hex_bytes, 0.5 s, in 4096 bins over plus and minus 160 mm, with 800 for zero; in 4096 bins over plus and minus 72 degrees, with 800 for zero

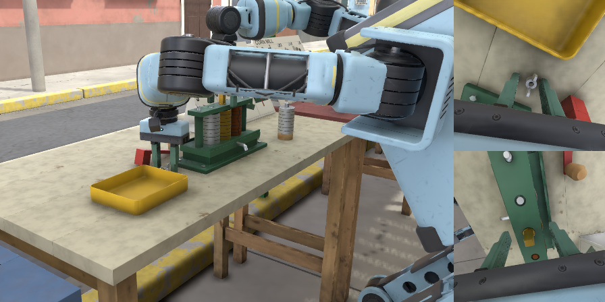R -9 245 1218, 0 100 0, -82 0 57, 64. L -145 389 1072, 1 100 0, -94 1 34, 35. Base. Camera 1201, 0 30 95, 100 -1 0

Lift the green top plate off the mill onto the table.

7FC7F4852800800800BAE800800800800800800AD0800800800
